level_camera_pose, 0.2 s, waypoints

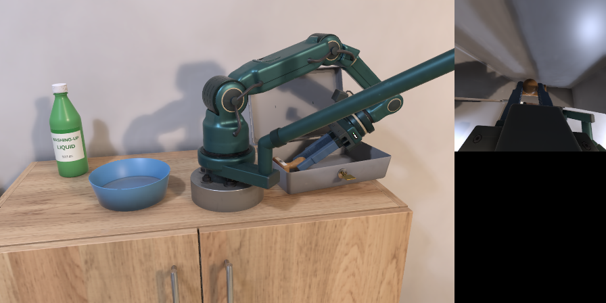R 160 336 834, -81 59 -3, 6 4 -100, 29. Camera 360, -1 34 94, 100 3 0
R540584459419559497506504400029

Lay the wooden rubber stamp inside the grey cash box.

R540585459420560497507504400064
